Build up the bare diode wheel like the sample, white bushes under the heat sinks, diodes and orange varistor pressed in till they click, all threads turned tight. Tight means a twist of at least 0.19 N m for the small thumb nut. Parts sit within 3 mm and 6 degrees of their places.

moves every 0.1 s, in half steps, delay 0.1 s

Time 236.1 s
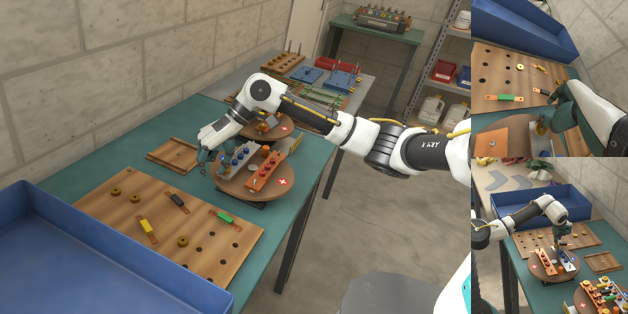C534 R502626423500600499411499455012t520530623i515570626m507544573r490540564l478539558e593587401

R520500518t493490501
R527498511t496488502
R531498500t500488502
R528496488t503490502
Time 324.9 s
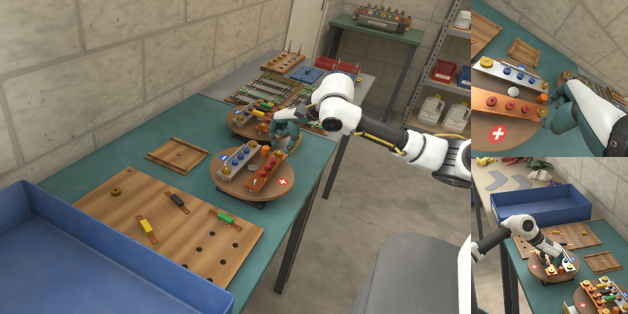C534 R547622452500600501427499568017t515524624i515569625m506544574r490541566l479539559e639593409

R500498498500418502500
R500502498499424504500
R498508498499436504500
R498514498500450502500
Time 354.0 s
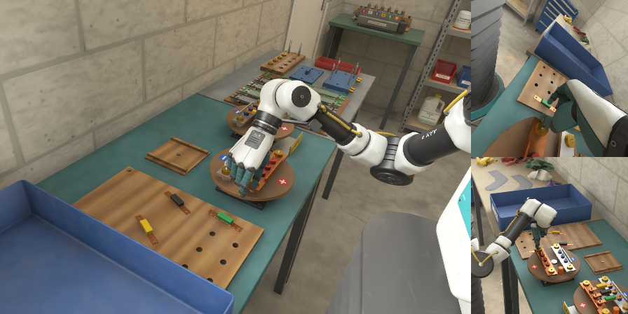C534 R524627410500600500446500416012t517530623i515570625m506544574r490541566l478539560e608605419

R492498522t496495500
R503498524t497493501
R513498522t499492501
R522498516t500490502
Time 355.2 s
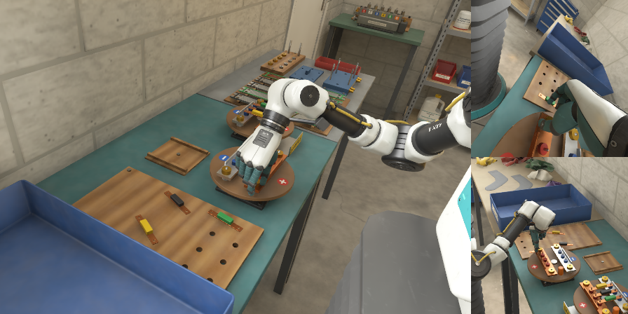C534 R529627411500600500446500416023t517519625i515570625m506544574r490541566l478539560e615599425

R474498491t498507499
R471498500t495507499
R473498510t492505499
R477498519t491501499
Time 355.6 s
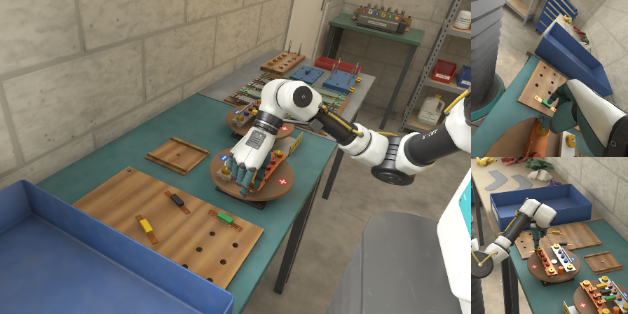C534 R524627409500600500446500416014t520528624i515570625m506544574r490541566l478539560e609605420

R489498527t492497500
R500498529t494495501
R513498524t498494501
R519498514t500494501
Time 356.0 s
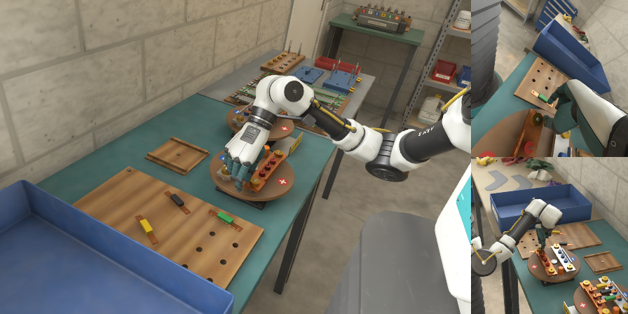C534 R522627415500600500446500416015t511527624i515570625m506544574r490541566l478539560e606603421

R513498505t503496501
R506496499t506497501
Rt506499501
Rt506500500
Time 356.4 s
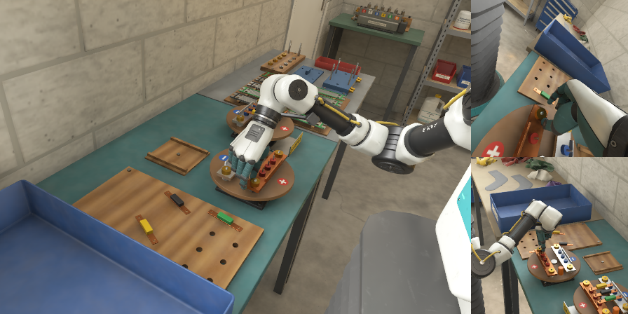C534 R525627416500600500446500416020t511522624i515570625m506544574r490541566l478539560e610600424

R500498498
R503498504t506502500
R508496509500498500500
R517496505498486502500t505502500
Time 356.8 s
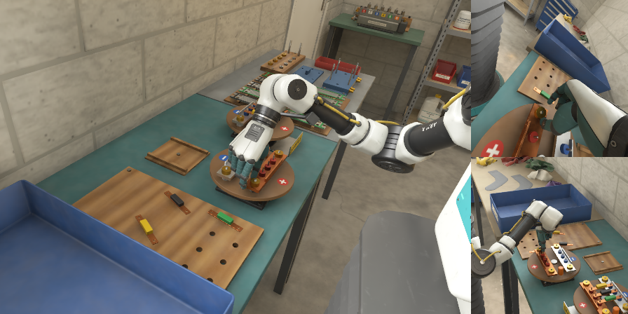C534 R525627417500600500446500416020t515522625i515570625m506544574r490541566l478539560e610600425

R524496499496474503500
R520498496496478501500t498501500
hold
Rt497500500
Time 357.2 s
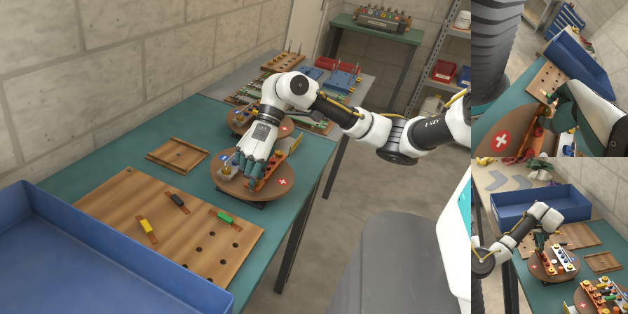C534 R529627417499600498458498409018t517524625i515570625m506544574r490541566l478539560e612596428

hold
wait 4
Rt500505500i500495500
hold
Rt499505500i500495500
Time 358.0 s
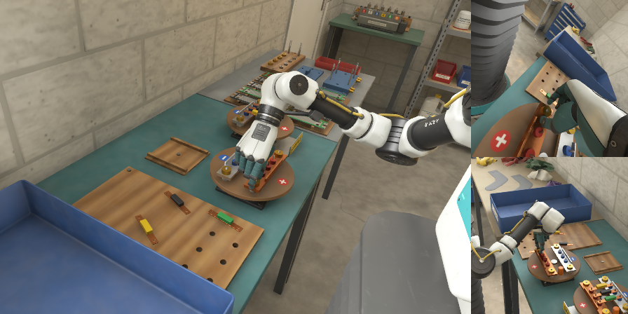C534 R529627417499600498458498409014t515526625i515568625m506544574r490541566l478539560e612596428

Rt499500500i501495500
R500496498i501495500
Ri500495500
Rt501508498i501494498
Rt502519495i503484494m500499498r500500498l501500498
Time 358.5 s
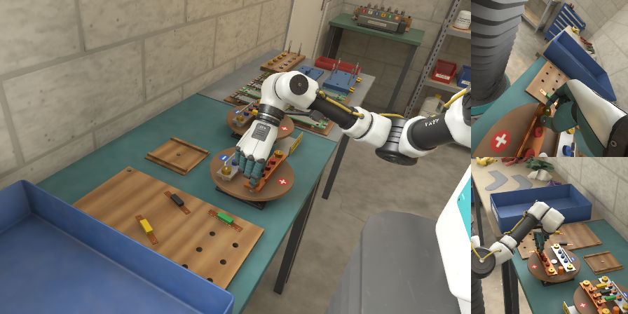C534 R529627417499600498458498409011t515527625i515563626m506544574r490541566l478539560e612596428

R500498500t503529490i505475489m500500497r500500497
Rt503530488i505472487m500500497r500500497l501500497
R500496498502502500500m500500497r500500497
R500496498502508500500m500500497r500500497l501500497
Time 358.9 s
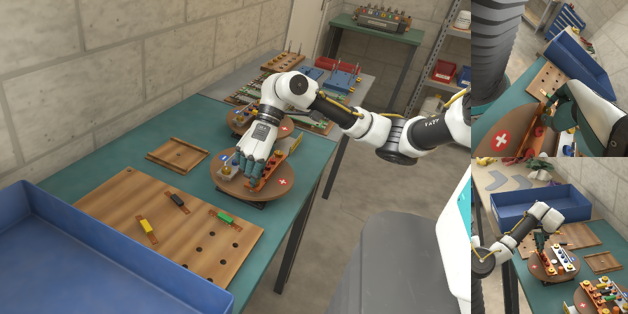C534 R529627418499600498458498409007t515530624i515562625m507544571r490541563l479539557e612596428

R500498498500516500500m500500497r500500497
R500498498500526502500m500500497r500500497l500500498
R500498498500534500500m500500497r500501497l500500498
R500498498500538500500
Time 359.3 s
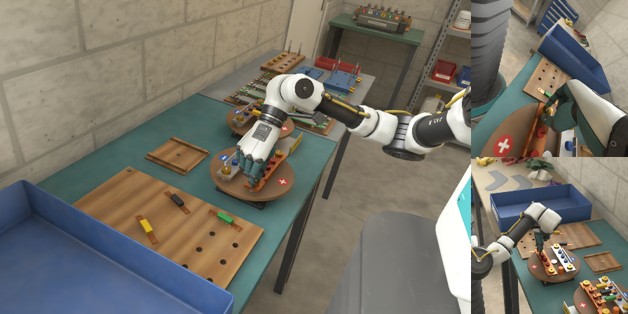C534 R529627418499600498446498416007t514530624i515562625m507544567r490540559l479539554e616594429

R498498498500538500500m500500497r500501498l500501498
R498498498500538500500
R498498498500538500500
R500498500500536500500m500501499r499501499l500501499
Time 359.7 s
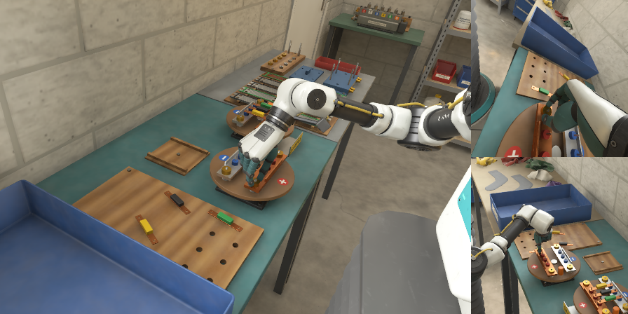C534 R529627417499600498425498434007t514530624i515562625m507544564r490542557l479540552e624589432

R500498500502536500500
R498498498502538500500
R498498498500538500500
R498496500500538502500
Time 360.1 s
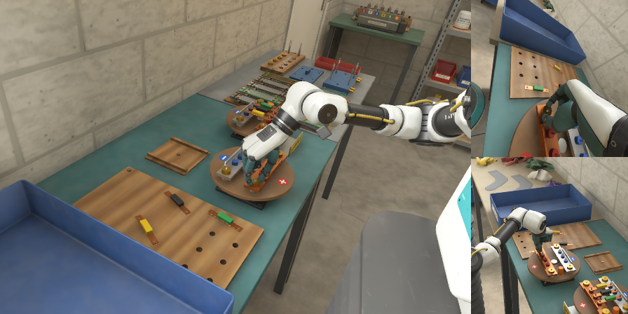C534 R529627417498600499410498457008t513530624i515562625m507545563r490542556l478541551e629586432

R498496500502538500500
R498498500502538500500t507528489r500501500l500501500
R500498500500538500500
R500498500500538500500
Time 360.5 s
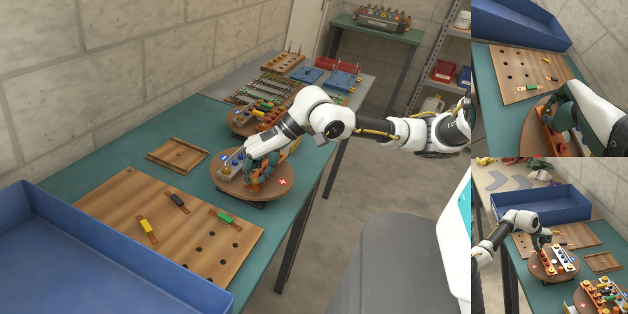C534 R529627417497600499402497482008t513530624i515562625m507545563r490543556l478542551e632591428

R500498500502538498500
R500498500502538498500
R500498500502532500500
R500498500502522500500
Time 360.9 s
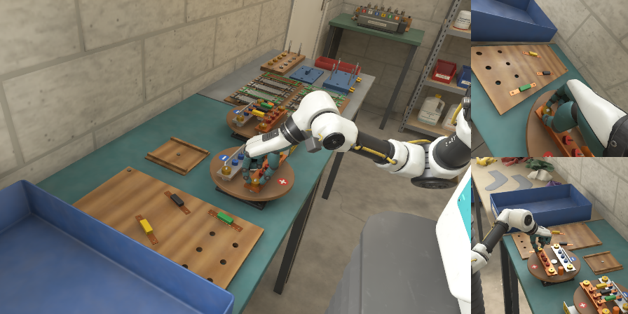C534 R528627417497600499400497508008t512530624i515562625m507545563r490543556l478542551e630603416

R500498500502516498500t509529489i505472488
R500498502502514498500
R500498502502514498500
R500498500500512498500t510529489
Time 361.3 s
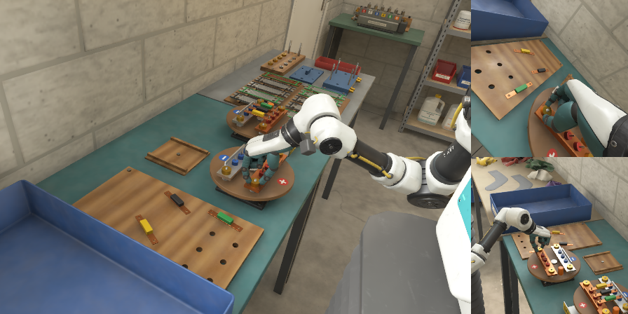C534 R528627418497600500402497520008t511531624i518562625m507545563r490543556l478542551e627610407

R500498498500518500500
R500498500502528500500t512529488
R500498500502530498500
R500498498502522498500
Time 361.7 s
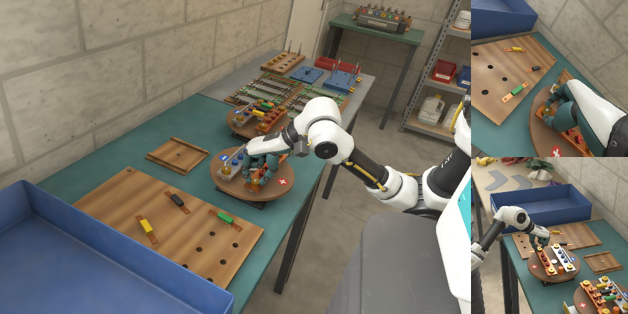C534 R528627418497600500406497535008t511531624i518562625m507545563r490543556l478542551e623616398

R500498500500516498500
R500498500500514498500t514529488
R502498500500514498500
R502498498502514498500
